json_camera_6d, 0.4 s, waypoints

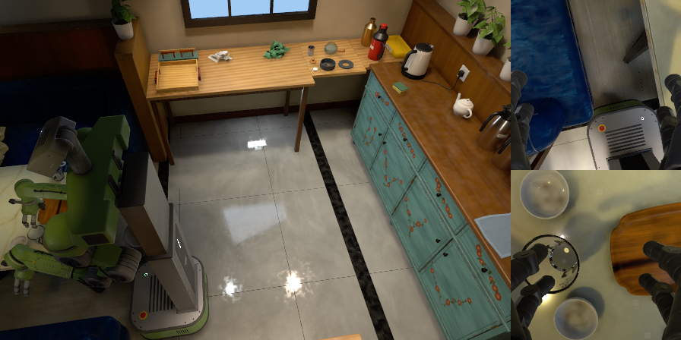R -1114 237 1647, -32 60 73, -4 -78 63, 91, tips 18 -53 147, 18 53 147, -18 53 147, -18 -53 147. L -988 472 1434, -34 56 75, 11 -77 63, 126, tips 18 74 147, 18 -74 147, -18 -74 147, -18 74 147. Base. Camera 2312, 0 -63 -77
{"right": {"position": [-1.114, 0.237, 1.647], "rotation": [-0.945, -0.172, -0.277, -0.042, -0.778, 0.626], "gripper": 0.091, "thumb": [0.018, -0.053, 0.147], "index": [0.018, 0.053, 0.147], "middle": [-0.018, 0.053, 0.147], "ring": [-0.018, -0.053, 0.147]}, "left": {"position": [-0.988, 0.472, 1.434], "rotation": [-0.933, -0.300, -0.198, 0.114, -0.771, 0.627], "gripper": 0.126, "thumb": [0.018, 0.074, 0.147], "index": [0.018, -0.074, 0.147], "middle": [-0.018, -0.074, 0.147], "ring": [-0.018, 0.074, 0.147]}, "base": [0.000, 0.000, 0.000]}

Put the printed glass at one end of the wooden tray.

{"right": {"position": [-1.104, 0.288, 1.614], "rotation": [-0.944, -0.136, -0.299, -0.089, -0.771, 0.631], "gripper": 0.091, "thumb": [0.018, -0.054, 0.147], "index": [0.018, 0.054, 0.147], "middle": [-0.018, 0.054, 0.147], "ring": [-0.018, -0.053, 0.147]}, "left": {"position": [-0.988, 0.472, 1.434], "rotation": [-0.934, -0.299, -0.197, 0.115, -0.771, 0.627], "gripper": 0.126, "thumb": [0.018, 0.074, 0.147], "index": [0.018, -0.074, 0.147], "middle": [-0.018, -0.074, 0.147], "ring": [-0.018, 0.074, 0.147]}, "base": [0.000, 0.000, 0.000]}
